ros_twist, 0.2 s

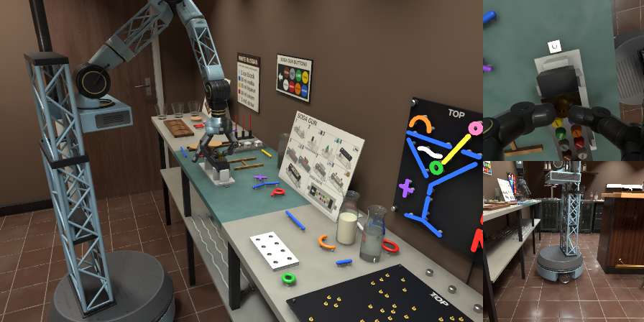R 446 -372 1013, 1 0 -100, -88 48 -1, 13, tips 0 -21 158, 30 107 171, 0 16 160, -30 101 174. Base. Camera -291 -1567 1554, 54 76 -37, 81 -58 0

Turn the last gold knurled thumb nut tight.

twist: {linear: {x: 0.003, y: 0.006, z: -0.001}, angular: {x: 0.01, y: 0.02, z: 0.03}}
gripper: {position: 0.000}
thumb: {thumb_x: 0.000, thumb_y: -0.013, thumb_z: 0.009}
index: {index_x: 0.000, index_y: 0.000, index_z: 0.000}
middle: {middle_x: 0.000, middle_y: 0.030, middle_z: 0.016}
ring: {ring_x: 0.000, ring_y: 0.000, ring_z: 0.000}
cmd_vel: {linear: {x: 0.000, y: 0.000}, angular: {z: 0.00}}
